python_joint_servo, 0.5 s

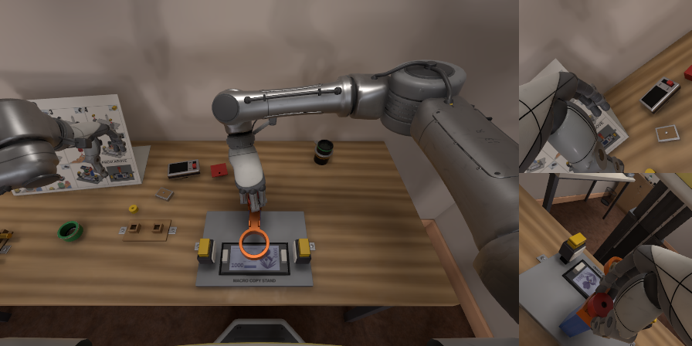R joints 81 25 -80 98 118 -92 -105, 462 14 157, 0 0 -100, -97 -22 0, 31, tips 14 25 134, 26 71 136, 7 72 135, -11 43 71. L joints 21 86 -37 133 44 -59 63, 542 391 213, 0 0 -100, -100 1 0, 73, tips 11 -7 134, 25 -96 136, 7 -95 135, -11 -43 71. Torso joints 787. Base. Head 0 52. Camera 131 3 678, 62 0 -79, 0 -100 0
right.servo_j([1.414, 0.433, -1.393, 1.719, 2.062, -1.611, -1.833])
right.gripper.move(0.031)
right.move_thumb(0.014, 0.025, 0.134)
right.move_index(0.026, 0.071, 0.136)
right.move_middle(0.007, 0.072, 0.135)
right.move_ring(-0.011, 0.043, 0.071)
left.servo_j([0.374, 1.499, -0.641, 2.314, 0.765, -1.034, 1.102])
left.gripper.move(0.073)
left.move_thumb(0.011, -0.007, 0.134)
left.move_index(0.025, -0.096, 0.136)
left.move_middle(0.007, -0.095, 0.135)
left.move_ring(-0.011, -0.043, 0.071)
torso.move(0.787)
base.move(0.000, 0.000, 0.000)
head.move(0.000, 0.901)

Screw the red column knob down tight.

right.servo_j([1.350, 0.608, -1.377, 1.860, 2.037, -1.219, -1.287])
right.gripper.move(0.013)
right.move_thumb(0.017, 0.052, 0.127)
right.move_index(0.024, 0.058, 0.132)
right.move_middle(0.006, 0.060, 0.131)
right.move_ring(-0.011, 0.043, 0.065)
left.servo_j([0.372, 1.500, -0.640, 2.314, 0.763, -1.033, 1.103])
left.move_thumb(0.012, -0.007, 0.134)
left.move_ring(-0.011, -0.043, 0.072)
